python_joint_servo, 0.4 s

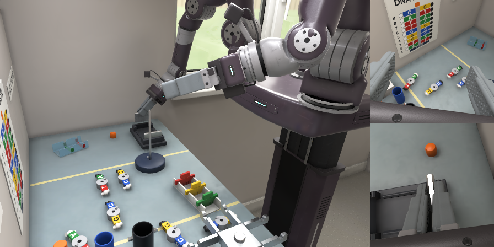R joints 64 13 96 56 -83 -40 -159, 338 -430 96, 70 4 -72, 7 -100 1, 9. L joints 24 -15 44 128 -71 -57 -166, 410 146 385, 73 -55 -40, -64 -75 -13, 94. Torso joints 865. Base. Camera 601 608 537, -37 -83 -42, -92 39 4
right.servo_j([1.115, 0.225, 1.676, 0.981, -1.451, -0.705, -2.779])
right.gripper.move(0.009)
left.servo_j([0.411, -0.253, 0.773, 2.239, -1.247, -1.002, -2.892])
left.gripper.move(0.094)
torso.move(0.865)
base.move(0.000, 0.000, 0.000)

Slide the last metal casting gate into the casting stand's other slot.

right.servo_j([1.104, 0.294, 1.625, 0.998, -1.402, -0.705, -2.843])
right.gripper.move(0.000)
left.servo_j([0.412, -0.251, 0.777, 2.237, -1.244, -1.004, -2.897])
torso.move(0.866)
